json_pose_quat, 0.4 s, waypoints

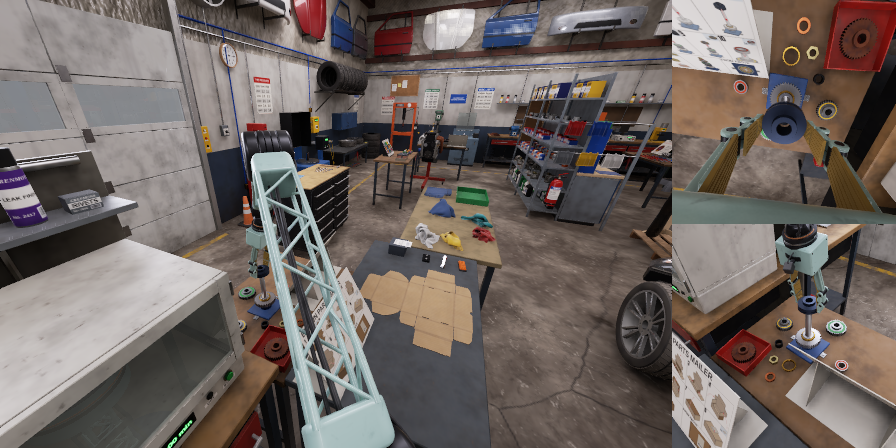R 767 -676 255, 20 0 -98, 0 100 0, 81. Camera 17 125 989, 36 -83 -43, -92 -40 0
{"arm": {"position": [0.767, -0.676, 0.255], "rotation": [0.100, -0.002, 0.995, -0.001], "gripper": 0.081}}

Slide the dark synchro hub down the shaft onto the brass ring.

{"arm": {"position": [0.768, -0.677, 0.248], "rotation": [0.101, -0.002, 0.995, -0.001], "gripper": 0.068}}
